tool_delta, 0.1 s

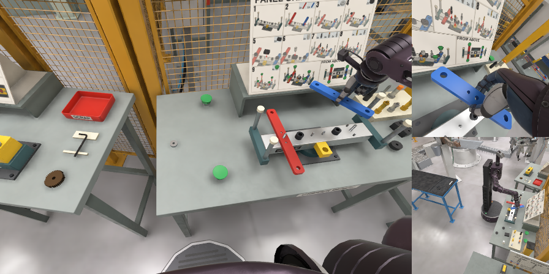R 422 413 442, -16 99 0, 75 12 65, 27, tips 12 17 104, 20 56 105, 6 57 104, -8 35 47, -18 35 43. Base. Head -8 55. Camera 604, 0 82 57, 100 0 0

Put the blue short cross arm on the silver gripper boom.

R472517501498503521485t501518496i499490497m500492497r500499501l500500500 B500500500 E501500
